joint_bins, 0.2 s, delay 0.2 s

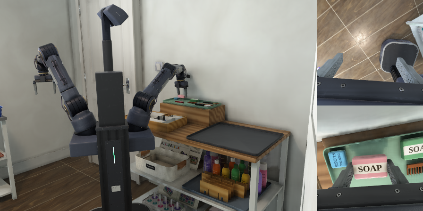R joints 33 48 9 35 -28 81 28, 560 -587 168, 8 -12 -99, -84 -54 0, 65. L joints 19 9 -3 83 -18 82 -20, 400 436 275, 0 0 -100, 0 -100 0, 110. Torso joints 485. Base. Camera -1534 2 552, 96 -18 -21, -19 -98 -2

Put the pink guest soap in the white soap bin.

125 100 133 184 123 108 147 130 128 128 128 128 128 128 128 255 128 128 128 128
